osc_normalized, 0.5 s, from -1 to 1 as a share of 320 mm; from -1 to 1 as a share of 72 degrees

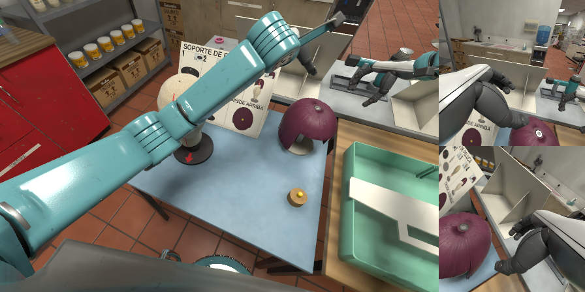R 675 -342 247, -2 22 -98, 94 35 6, 60, tips 15 10 124, 21 84 125, 4 84 125. L 623 -132 363, 31 -69 -65, -94 -30 -12, 60, tips 15 -9 124, 21 -84 126, 4 -85 125. Base. Head 10 54. Camera 143 13 604, 58 10 -81, 17 -98 0

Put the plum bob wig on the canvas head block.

[0.073, 0.039, -0.074, -0.003, 0.001, 0.019, -0.25, 0.000, 0.000, 0.000, 0.000, 0.000, 0.000, 0.000, 0.000, 0.000, 0.008, 0.006, -0.285, 0.001, 0.000, 0.004, -0.25, 0.000, 0.000, 0.000, 0.000, 0.000, 0.000, 0.000, 0.000, 0.000, 0.000, 0.000, 0.000, 0.000, 0.000]
